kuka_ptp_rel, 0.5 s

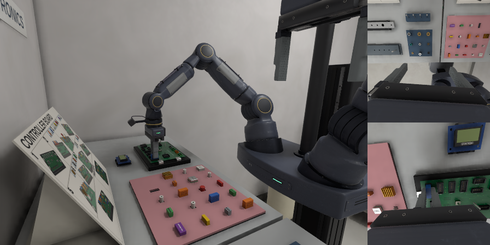R joints 7 42 6 87 -30 54 10, 529 -247 43, 0 0 -100, 10 -100 0, 12. L joints -11 4 -4 81 -20 98 4, 391 290 358, 0 0 -100, 0 -100 0, 110. Torso joints 530. Base. Camera 686 510 347, -35 -91 -21, -94 35 1

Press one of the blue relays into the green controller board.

R: PTP_REL {A1 -0.23, A2 -0.71, A3 0.11, A4 0.00, A5 0.20, A6 0.73, A7 -0.06}
R: GRIP(26.6)
L: PTP_REL {A1 -0.01, A2 -0.13, A3 0.00, A4 0.10, A5 -0.01, A6 0.01, A7 0.00}
